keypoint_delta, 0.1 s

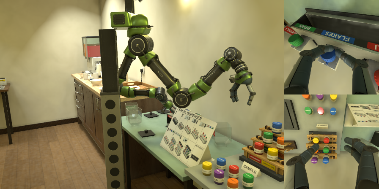R 491 334 1273, 0 100 1, -51 -1 86, 65, tips 0 -41 145, 12 40 146, -12 40 146. L 262 604 1932, 70 70 -15, -19 38 91, 17, tips 0 16 142, 12 -3 139, -12 -32 147. Base. Camera 1494, -1 22 98, 100 4 0

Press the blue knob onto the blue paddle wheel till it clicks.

R499499499502501497497501505t500500500i500500500m500500500 L497499500503495487497506513t500478489i500502500m500533489
